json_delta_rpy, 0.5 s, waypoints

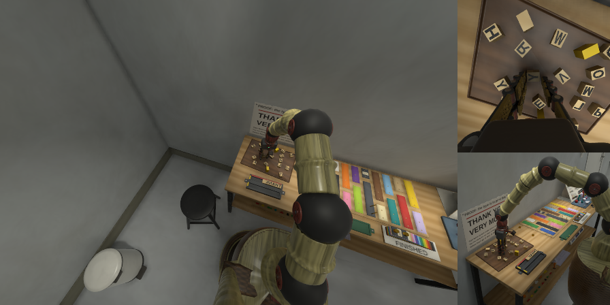R 658 119 35, 0 1 -100, 25 -97 -1, 33. Base. Camera 48 212 956, 52 14 -84, 26 -96 0

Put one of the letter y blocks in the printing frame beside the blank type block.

{"arm": {"position": {"x": 0.1, "y": -0.2, "z": 0.2}, "grip": 0.12}, "base": {"forward": 0.2, "left": 0.1, "turn_left": 0.0}}
